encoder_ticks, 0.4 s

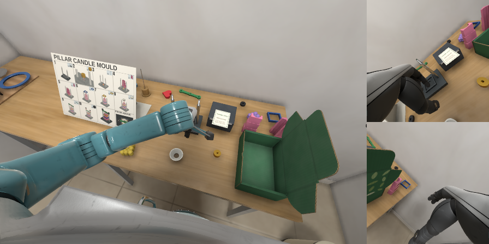R joints 9 53 23 109 57 -87 2, 429 -489 249, 0 0 -100, 100 0 0, 96, tips 15 -12 123, 21 106 124, 4 106 125. L joints 39 20 -59 119 9 -101 62, 424 62 145, 0 0 -100, -100 0 0, 25, tips 15 -18 124, 15 -74 125, 6 -43 74. Torso joints 390. Base. Head 12 54. Camera 114 16 617, 58 13 -81, 22 -98 0
2145,2653,2315,3287,2691,1054,2069,96,15,-12,123,21,106,124,4,106,125,2496,2275,1382,3399,2152,901,2754,25,15,-18,124,15,-74,125,6,-43,74,390,0,0,2048,2190,2660

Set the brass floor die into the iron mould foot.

2145,2652,2315,3286,2691,1055,2069,96,15,-12,123,21,106,124,4,106,125,2475,2128,1289,3219,2044,969,2811,29,15,-16,124,15,-77,125,6,-43,75,390,0,0,2048,2190,2660
